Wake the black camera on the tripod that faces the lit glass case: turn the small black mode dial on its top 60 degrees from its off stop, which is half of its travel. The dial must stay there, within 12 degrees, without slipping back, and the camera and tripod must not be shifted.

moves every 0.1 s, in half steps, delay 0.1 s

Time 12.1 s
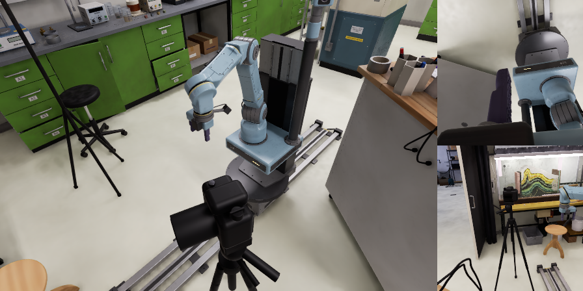C543 R480645422500600499432500574072e519594493

hold
R500498500
R500492500e500492500
R500482500e500482500
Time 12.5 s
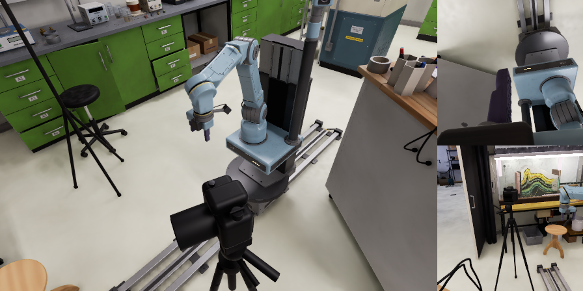C543 R480645422500600499432500574072e519594493

R500474500e500472500
R500466500e500464500
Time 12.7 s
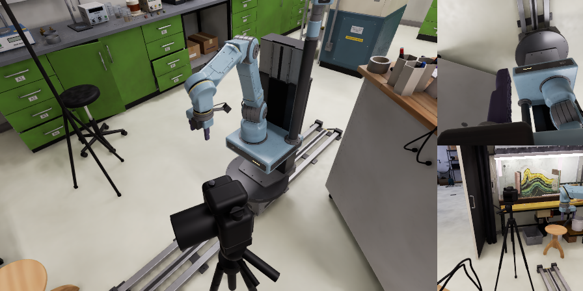C543 R480643422500600499432500574072e519592493

R500460500e500460500
R500454500e500460500
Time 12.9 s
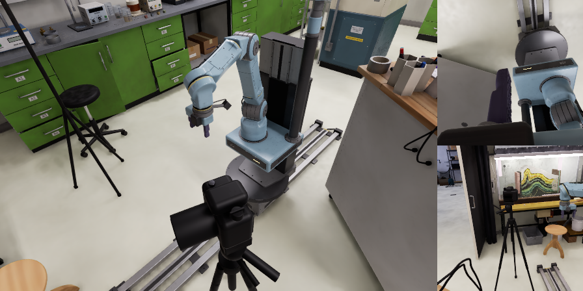C543 R480639422500600499432500574072e519588493

R500448500e500460500
R500454500e500460500
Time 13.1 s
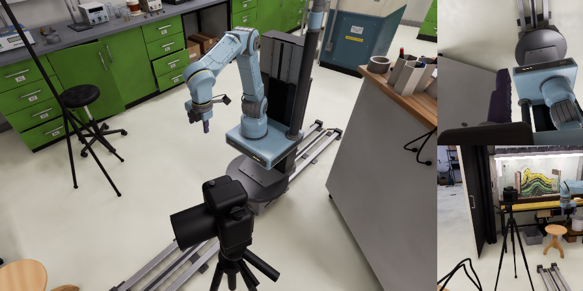C543 R480634422500600499432500573072e519584493

R500458500e500460500
R500462500e500460500
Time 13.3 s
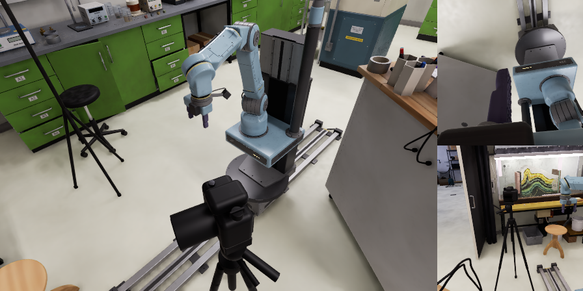C543 R480629422500600499432500573072e519580493

R500462500e500460500
R500460500e500460500
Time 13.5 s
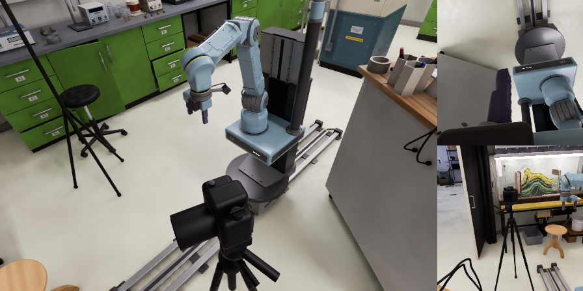C543 R480624422500600499432500573072e519575493

R500460500e500460500
R500462500e500460500
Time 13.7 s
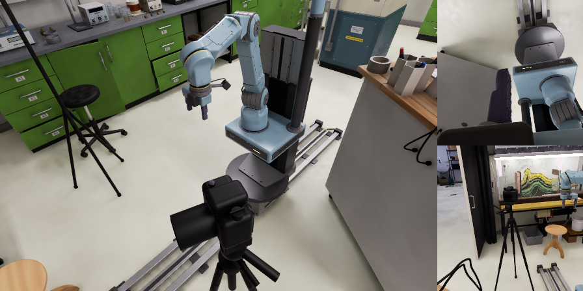C543 R480620422500600499432500574072e519571493

R500460500e500460500
R500460500e500458500
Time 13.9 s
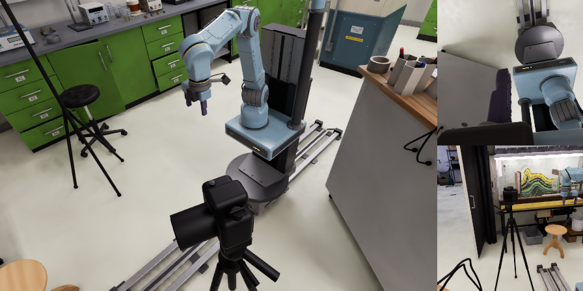C543 R480616422500600499432500574072e519566493

R500458500e500458500
R500460500e500458500
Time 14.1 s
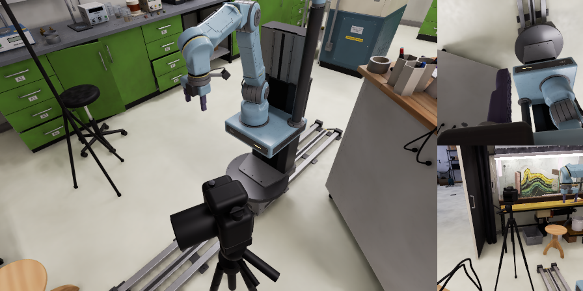C543 R480611422500600499432500573072e519562493

R500462500e500458500
R500460500e500458500
